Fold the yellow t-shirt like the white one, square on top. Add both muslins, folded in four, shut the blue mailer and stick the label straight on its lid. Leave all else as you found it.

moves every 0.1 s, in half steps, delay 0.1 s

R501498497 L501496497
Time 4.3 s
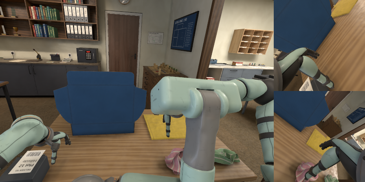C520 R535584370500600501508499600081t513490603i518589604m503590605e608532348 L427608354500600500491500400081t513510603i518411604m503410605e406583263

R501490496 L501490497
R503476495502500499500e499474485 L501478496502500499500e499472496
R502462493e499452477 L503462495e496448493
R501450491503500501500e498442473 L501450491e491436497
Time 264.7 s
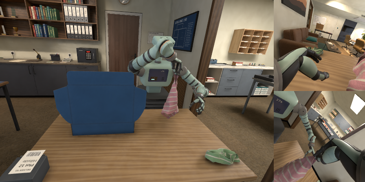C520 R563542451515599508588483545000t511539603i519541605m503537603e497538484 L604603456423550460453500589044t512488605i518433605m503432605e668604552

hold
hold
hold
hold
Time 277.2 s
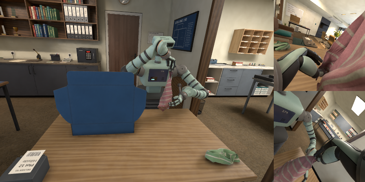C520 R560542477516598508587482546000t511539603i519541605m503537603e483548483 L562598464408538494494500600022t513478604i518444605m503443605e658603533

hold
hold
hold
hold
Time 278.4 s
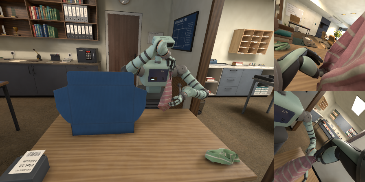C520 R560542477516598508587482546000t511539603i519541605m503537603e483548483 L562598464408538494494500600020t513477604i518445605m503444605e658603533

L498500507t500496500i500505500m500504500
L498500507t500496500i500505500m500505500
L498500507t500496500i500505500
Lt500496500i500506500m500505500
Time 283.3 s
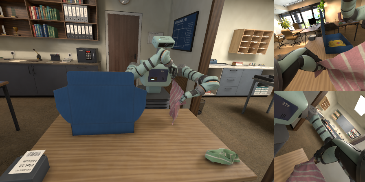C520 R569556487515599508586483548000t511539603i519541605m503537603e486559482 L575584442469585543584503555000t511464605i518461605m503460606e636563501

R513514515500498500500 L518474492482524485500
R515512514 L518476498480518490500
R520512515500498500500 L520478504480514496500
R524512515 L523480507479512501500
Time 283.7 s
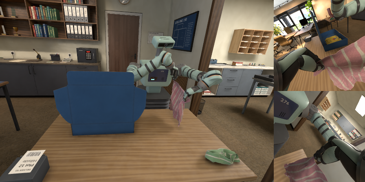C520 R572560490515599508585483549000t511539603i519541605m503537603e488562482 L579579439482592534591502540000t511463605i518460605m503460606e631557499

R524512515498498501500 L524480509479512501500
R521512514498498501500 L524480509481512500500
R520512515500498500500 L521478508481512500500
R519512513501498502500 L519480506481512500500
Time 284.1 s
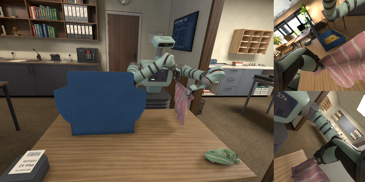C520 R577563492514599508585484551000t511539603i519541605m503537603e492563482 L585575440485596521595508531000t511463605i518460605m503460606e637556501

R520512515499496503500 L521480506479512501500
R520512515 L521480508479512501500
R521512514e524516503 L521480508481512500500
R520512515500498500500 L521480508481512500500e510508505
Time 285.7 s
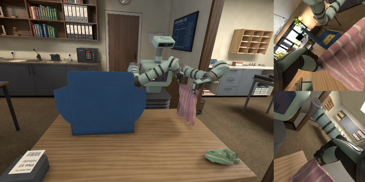C520 R585569496512599507583486553000t511539603i518541605m503537603e501567483 L593569441486599498598514513000t511463605i518460605m503460606e645558505

hold
hold
hold
hold
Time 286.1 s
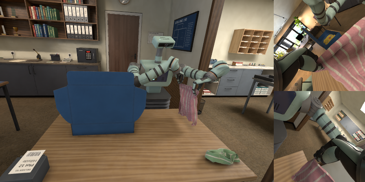C520 R585569496512599507583486553000t511539603i518541605m503537603e501567483 L593569441486599498598514513000t511463605i518460605m503460606e645558505

hold
hold
hold
hold
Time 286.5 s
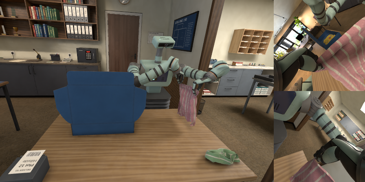C520 R585569496512599507583486553000t511539603i518541605m503537603e501567483 L593569441486599498598514513000t511463605i518460605m503460606e645558505

hold
hold
hold
hold
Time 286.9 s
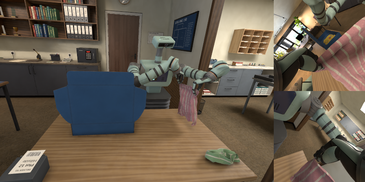C520 R585569496512599507583486553000t511539603i518541605m503537603e501567483 L593569441486599498598514513000t511463605i518460605m503460606e645558505

hold
hold
hold
hold
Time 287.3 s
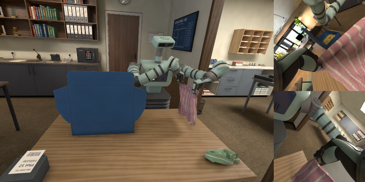C520 R585569496512599507583486553000t511539603i518541605m503537603e501567483 L593569441486599498598514513000t511463605i518460605m503460606e645558505

hold
hold
hold
hold
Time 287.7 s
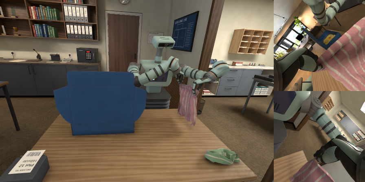C520 R585569496512599507583486553000t511539603i518541605m503537603e501567483 L593569441486599498598514513000t511463605i518460605m503460606e645558505

hold
hold
hold
hold
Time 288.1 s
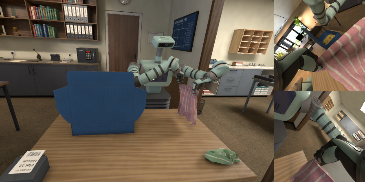C520 R585569496512599507583486553000t511539603i518541605m503537603e501567483 L593569441486599498598514513000t511463605i518460605m503460606e645558505

hold
hold
hold
R515500506 L514498504
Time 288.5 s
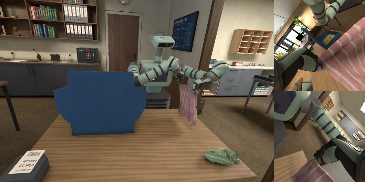C520 R585569496512599507583486553000t511539603i518541605m503537603e501567483 L593569441486599498598514513000t511463605i518460605m503460606e645558505

R532502508500502500500 L532502506
R541504510500504500500 L540504508
R541504510 L540504508
R539504508500502500500 L540504508
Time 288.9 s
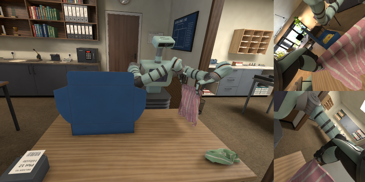C520 R593570497512599507584486552000t511539603i518541605m503537603e506567483 L600570442486599497598514513000t511463605i518460605m503460606e648559507

R537504509500504500500 L539504508
R537504509 L538504506
R539504508500504500500 L536502507
R539504508 L539504508
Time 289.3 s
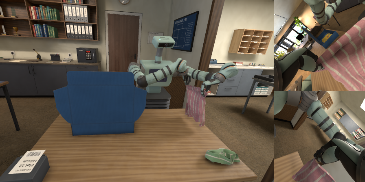C520 R601572499511599507585487551000t511540603i518541605m503537603e513566485 L609572443486599497598514513000t511463605i518460605m503460606e653560509

R534504508 L534506508502500499500
R515514506499502498500 L516516503
R494526502 L496526501503500497500
R485530501e480516496 L483530499503500495500
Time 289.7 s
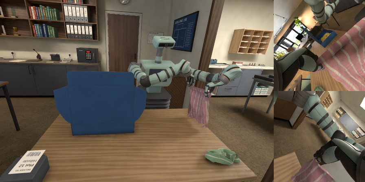C520 R607575500511599506586487549000t511540603i518541605m503537603e518566486 L615575444486599498598514513000t511463605i518460605m503460606e656561511

R483532499e477514495 L480532498503500495500
R474534498e472528497 L472534499501500496500
R464536499501500497500e464538499 L464536499
R460536499e458540501 L460538499501500497500
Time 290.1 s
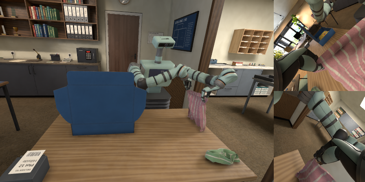C520 R603583499512599506586486549000t511540602i519541605m503537603e513571485 L610583443490599499599510513000t511463605i518460605m503460606e654565511

R457538497501500497500 L457538497501500497500
R457538497 L457538497501500497500
R459536497504500499500 L457536497
R459538497 L459536497499500496500
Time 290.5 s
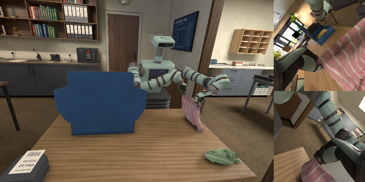C520 R594592498514599507586484549000t511540602i519541605m503537603e503580486 L602592442492600500599508513000t511463605i518460605m503460606e651570509

R460538499501500497500 L461536496
R460538499 L459536497501500497500
R459538497502500499500 L460536499501500497500
R459538497502500499500 L460536499
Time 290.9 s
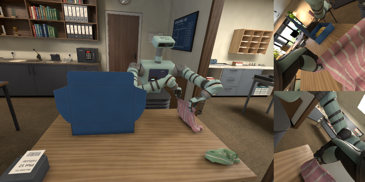C520 R585601496516598509586482549000t511540602i519541605m503538603e494588488 L593601441494600500599506513000t511463605i518460605m503460606e646574508

R459536497501500497500 L459536497499500498500
R461536498 L461538496499500496500
R461536498501500497500 L461536496
R457532497503500497500 L457530497501500497500
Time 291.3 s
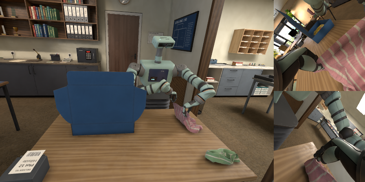C520 R577609495518598510585480548000t511540602i519541605m503538603e485595492 L584610440496600500599504513000t511463605i518460605m503460606e640579506

R454526496503500497500e462526525 L455524498
R453522497503500497500e462524525 L454520496499500498500
R453520497503500495500 L454520496
R454522496503500495500 L455518498499500498500
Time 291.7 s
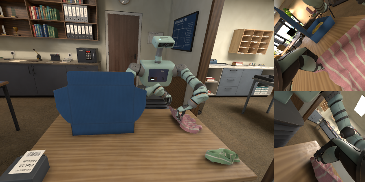C520 R567616494521597512585476548000t511540602i519541605m503538603e476601498 L575616439497600500599503512000t511463605i518460605m503460606e632581504

R455522498503500497500 L457518497
R454522496503500497500 L454520496499498498500
R454522496503498495500 L454520496
R454522496503500495500 L455520498499500498500
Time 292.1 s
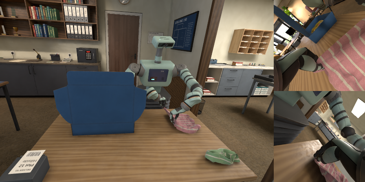C520 R557621493525596514584472547000t511540602i519541605m503538603e466604504 L564621438499600500599501513000t511463605i518460605m503460606e624582502

R457520497503500497500 L457518497
R460514499 L459512497
R463508497501500497500e482510523 L463506497
R465504497e486512521 L466502499
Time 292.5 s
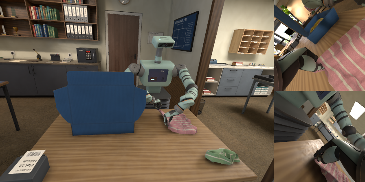C520 R548625491527595515583469547000t511540602i519541605m503538603e459605509 L555625436499600501599500513000t511463605i518460605m503460606e614582501

R466504499e482504516 L466502499
R464504499502500499500 L466502499
R463504497 L466502499
R465504497 L466502499
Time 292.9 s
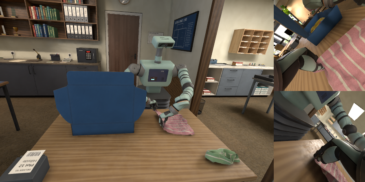C520 R540626490529594516582467547000t511540602i519541605m503538603e454607514 L547627435499600501599501513000t511463605i518460605m503460606e606580500

R468504498501500497500 L468500498
R481500500 L482500502
hold
R503498503
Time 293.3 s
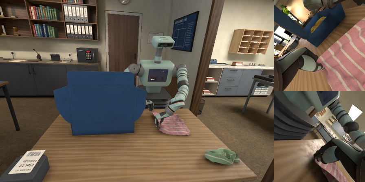C520 R534627489530594517582465546000t511540602i519541605m503538603e450606517 L541628435500600501599500513000t511463605i518460605m503460606e595576500

L506494504
hold
hold
R516486505497500505500 L516482505499500503500
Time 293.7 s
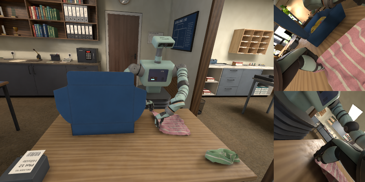C520 R534628489530594517582466546000t511540602i519541605m503538603e450606517 L541628434499600500599500513000t511463605i518460605m503460606e595576501

R532474506496502508500 L530472507498500507500
R538470506497504509500 L538470506498500507500
R535470505497504509500 L538470506500500506500
R534472506496502508500 L534468508501500508500
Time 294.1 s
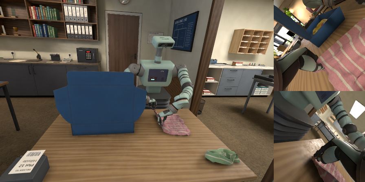C520 R539623490525596514584472546000t511540602i519541605m503538603e452604513 L546623435496600499599504513000t511463605i518460605m503460606e604579500

R535472505496502508500 L534470508499500509500
R538478506495502510500 L538476506499500511500
R542484505495502510500 L542484505498500513500
R544488505495500510500 L544486505499500515500
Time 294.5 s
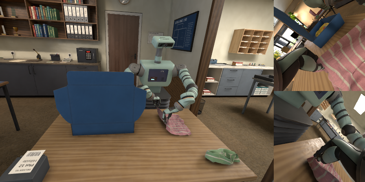C520 R546619490518598510587479546000t511540602i519541605m503538603e457600506 L553618435489599498598512513000t511463605i518460605m503460606e614582501

R544488505495500510500 L544488505499500515500e539510508
R544488505495500510500 L544490505499500515500
R542488505494500508500e546492474 L542488505499500515500
R541488503492500509500e546490474 L542488505499500515500
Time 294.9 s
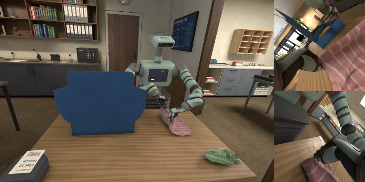C520 R555617490511599507588487546000t511541602i519541605m503538603e465597500 L562616435478597497597523513000t511464605i518460605m503460606e623585503

R542490505493500511500e546486474 L541490503499500515500
R542496505495502510500 L539498504499502515500
R539504504495502510500 L539506504499500517500
R537510505495500510500 L539510504497500518500
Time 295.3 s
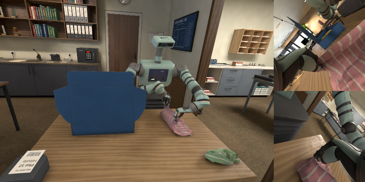C520 R564616491503600502589496546000t511541602i519541605m503538603e475595494 L570616436466594495593534512000t511464605i518460605m503460606e629588506

R537510505494500508500 L537512505497500516500
R537510505494500508500 L537510505499500515500
R537510505495500510500m502494497 L537510503499500515500
R537510503495500510500 L535510503497500516500
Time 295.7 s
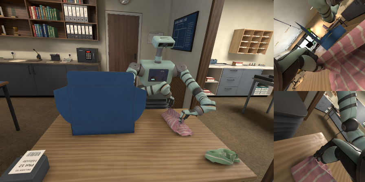C520 R572619491496600498588505547000t511541602i519541605m503538603e484593491 L578618436455589494588545512000t511464605i518460605m503460606e633593509

R537510503492500509500 L533510504497500516500
R531512504494500508500 L531514504499500515500
R525514504494500508500 L525516504499502515500
R522516503494500508500 L522516503499500515500
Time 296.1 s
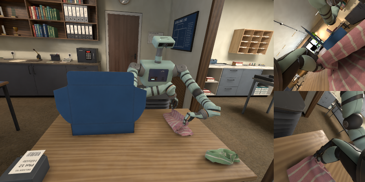C520 R579622491488599494588513546000t511541602i519541605m502538604e493591490 L585622436444583492582556511000t511464605i518461605m503460606e634596511

R522518503496500508500 L522516503499500515500
R522518503496500508500 L523518505498500513500
R520516504496500506500 L520516504498500513500
R513508502497502503500 L512508504
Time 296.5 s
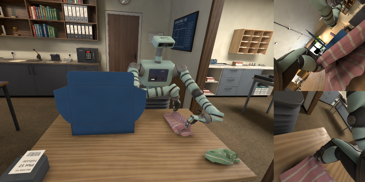C520 R584627491482598491586520546000t511541602i519541605m502538604e501590490 L590626436436576491575565510000t511464605i518461605m503460606e633596511

hold
L497496505500500500500
R497496503
Rt504514493
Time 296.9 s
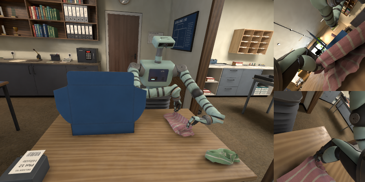C520 R585628491481598491587521545000t511545601i517536603m502538604e503590490 L591627436434574491574567510000t511464605i518461605m503460606e632595510

hold
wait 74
R502502499 L503500501
R503506497 L504504499499500503500
R503506497 L502504499
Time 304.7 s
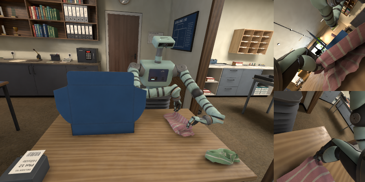C520 R586628491481598491587521545000t511545601i517535603m502538604e503590490 L591628436434574491574567510000t511464605i518461605m503460606e631594509

hold
hold
hold
hold
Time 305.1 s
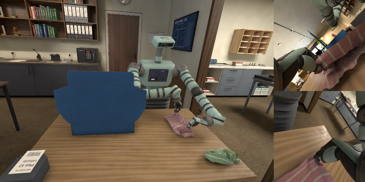C520 R586629491481598491587521545000t511545601i517535603m502538604e504591490 L592629435433573491573568509000t511464605i518461605m503460606e628590506

hold
hold
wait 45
R502502499 L500500506501490502500
R506506498t503506497i499496497m501498498 L504506507499480503500t504482492i498510495m501504496
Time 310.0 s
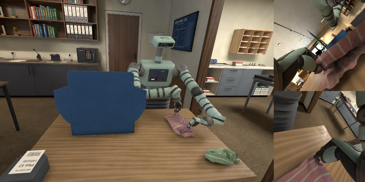C520 R586629490481598491587521545000t511545601i517535603m502538604e504591490 L592629435433573490573568510000t511464605i518461605m503460606e628590506

R508508499t502490502i500510502m500509501 L507508508499478503500t502499498i499496500m500493499e525564549
R508508499t502477504i501519503m501515501 L506506506499478504500t502514500i501485502m500484500
R504504499499500498500t502474504i501522503m501518502 L504504505499486503500t502516500i501483501m500484500
Ri501521504m501515502 Lt502517500i500483500m500486500
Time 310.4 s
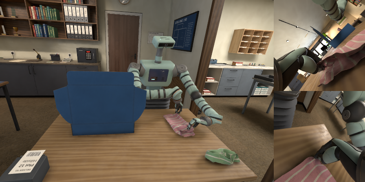C520 R588632490481598491587521545000t511545598i517536601m502544603e505592491 L594631435434572480569569521005t512469604i518453606m503450605e634604517

R501496502i501522506m500512502 L499496503t500508500i499492499m500494500
Ri500511502m501505500 L499496504t500502500m500499500
Rt501496501 L501496504i500501500m500501500
R501496502 L504496505
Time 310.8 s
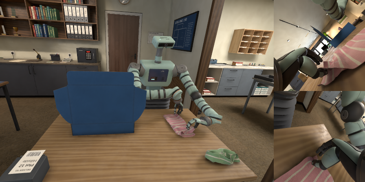C520 R589632490482598490587521545025t512521604i518558606m503558606e506592491 L594632435434572479569569521026t513480604i517441605m504442605e635605518

R505492503 L511494507502500499500
R510488505501502497500 L518492509501500497500
R513488506501504497500 L522490510
R512488504501504497500 L522490510501500497500
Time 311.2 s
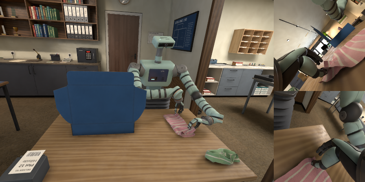C520 R591630490482598491587520544027t513520605i518559606m504559606e507592491 L597631436435573479569569522025t513479605i518442605m504442605e637605519

R512486504501502496500 L523492511501500496500
R510484505501502496500 L523490511501500496500
R501478502502506493500 L518480509503498491500
R490470501503508491500 L514472510506494485500
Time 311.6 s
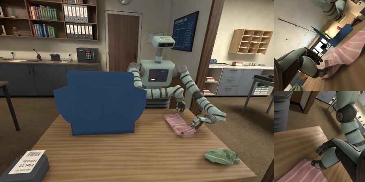C520 R593628491485599492589517542027t513520605i518559606m504559606e509591491 L603629438437575480571566523025t513479605i518442605m504442605e640605521

R485468501505510490500 L511468513507494483500
R485468499505510490500 L509466514506494481500
R487468498504508488500 L510466511506494481500
R487468500504508488500 L512468511507496483500
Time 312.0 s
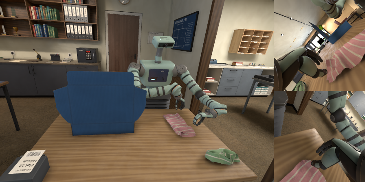C520 R591621490492600497593508536027t513520605i518559606m504559606e504591490 L606623440449584481579554530025t513479605i518442605m504442605e647604525

R485468501503510491500 L512468511507496483500
R485470501503508491500 L510470511505494484500
R492480501 L504480507503496489500
R496492501501502497500
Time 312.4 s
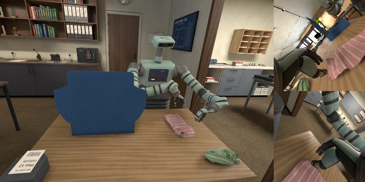C520 R589615490500600499595500531027t513520605i518559606m504559606e498591490 L609618442461590483583543535025t513479605i518442605m504442605e654600526

hold
L499496503
hold
R498498501500502500500t500498500i500502500m500501500 Lt500503500i500497500m500497500
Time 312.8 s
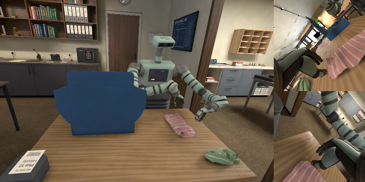C520 R589615490500600500595500530027t513520605i518559606m504559606e497591490 L609618442461591483584542535025t513479605i518442605m504442605e654599526

R495496491500514500500t500493500i500507500m500507500 L503490503503496497500t500505500i500495500m500495500
R492496482500528500500t500491500i500509500m500508500 L506486504504492494500
R491498478500536500500 L506484506504492492500
R492498477500536500500e491506503 L508482506504490492500
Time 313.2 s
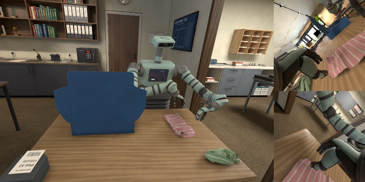C520 R588615487500600500599500516039t513514605i518566606m504565606e496591489 L611616442464592484583539539033t513483605i518438605m504438605e656598527

R492496477498536501500i500501500 L508482506504490492500
R490496476498536501500 L508484506504490494500
R490498476500536500500 L508484506504490494500
R492498477500536500500 L508482506504492492500
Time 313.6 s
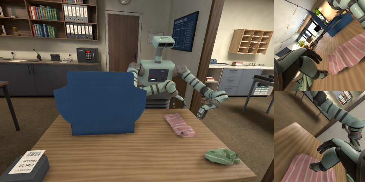C520 R587615481500600500599500488044t513511605i518568606m504567606e493591490 L613613443470594485582533547034t513484605i518437605m504437605e659596528

R492498477498536501500 L508482506504492492500
R492496475498536501500 L506484506504490492500
R490496476500536500500 L508484506504490492500
R491496478500534500500 L508484504504490492500
